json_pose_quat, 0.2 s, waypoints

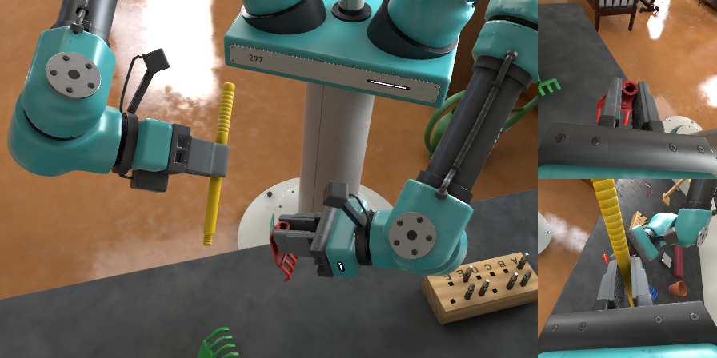R 701 -25 1032, -46 78 -43, 42 61 67, 13. L 680 65 901, 0 -95 -30, -100 0 1, 17. Camera 1173 196 1544, -66 -21 -72, -31 95 1
{"right": {"position": [0.701, -0.025, 1.032], "rotation": [0.317, -0.090, -0.840, -0.431], "gripper": 0.013}, "left": {"position": [0.680, 0.065, 0.901], "rotation": [0.420, 0.572, -0.568, 0.417], "gripper": 0.017}}

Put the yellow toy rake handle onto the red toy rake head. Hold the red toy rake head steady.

{"right": {"position": [0.690, -0.016, 1.038], "rotation": [0.373, -0.141, -0.809, -0.431], "gripper": 0.000}, "left": {"gripper": 0.000}}
